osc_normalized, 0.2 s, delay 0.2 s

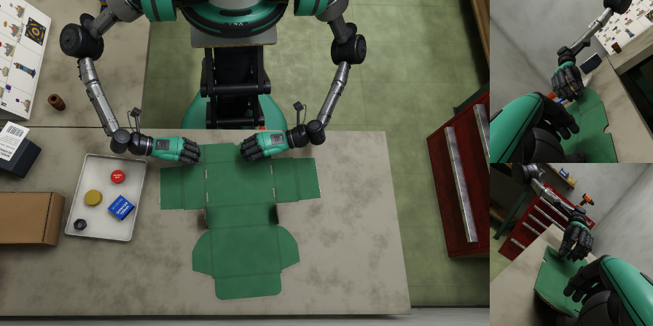R 407 -163 40, 4 48 -88, 7 87 48, 24, tips 15 27 124, 21 66 125, 4 66 125, -12 67 122, -28 69 109. L 406 25 35, 5 -57 -82, -8 81 -57, 22, tips 15 -29 124, 21 -66 126, 4 -66 125, -12 -66 122, -28 -69 109. Base. Camera 831 -54 1111, -33 5 -94, 7 100 3

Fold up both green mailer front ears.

[-0.003, 0.170, 0.056, 0.045, 0.005, 0.000, 0.51, 0.000, 0.000, 0.000, 0.000, 0.000, 0.000, 0.000, 0.000, 0.000, 0.000, 0.000, 0.000, 0.000, 0.000, 0.000, 0.000, 0.000, 0.000, 0.000, 0.000, 0.000, 0.33, -0.002, 0.010, 0.007, 0.000, 0.000, 0.000, 0.000, 0.000, 0.000, 0.000, 0.000, 0.000, 0.000, 0.000, 0.000, 0.000, 0.000, 0.000]
